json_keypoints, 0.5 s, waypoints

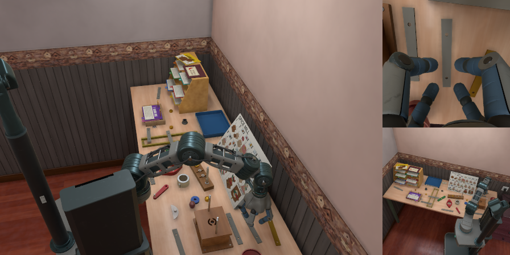R -254 -576 78, -1 0 -100, -80 -60 1, 44, tips 0 -31 157, 31 0 157, 0 31 157, -31 0 157. Base. Camera -854 37 1184, 71 -36 -61, -45 -89 1
{"arm": {"points": [-253.5, -575.3, 197.9, -228.8, -556.7, 77.7, -279.8, -594.6, 78.2], "thumb": [0.0, -31.2, 157.1], "index": [31.3, 0.0, 157.4], "middle": [0.0, 31.3, 157.4], "ring": [-31.2, 0.0, 157.3]}, "base": [0.0, 0.0, 0.000]}

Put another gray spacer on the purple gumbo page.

{"arm": {"points": [-257.8, -576.2, 138.1, -233.4, -558.0, 17.9, -283.7, -596.1, 18.4], "index": [31.2, 0.0, 157.3], "middle": [0.0, 31.2, 157.3], "ring": [-31.1, 0.0, 157.2]}}
